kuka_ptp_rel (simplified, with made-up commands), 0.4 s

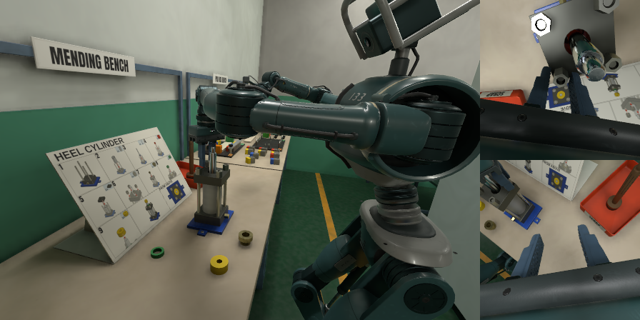R joints 105 74 -88 117 -78 63 -2, 468 -240 309, 45 45 -77, 71 -71 0, 49. L joints 92 7 -88 68 -89 93 -150, 523 -3 193, 0 0 -100, 51 86 0, 26. Torso joints 401. Base. Camera 255 674 430, 22 -93 -30, -97 -24 5

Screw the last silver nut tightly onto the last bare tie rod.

L: PTP_REL {A1 -0.09, A2 -0.06, A3 0.01, A4 -0.35, A5 0.14, A6 -0.13, A7 28.73}
L: GRIP(27.0)
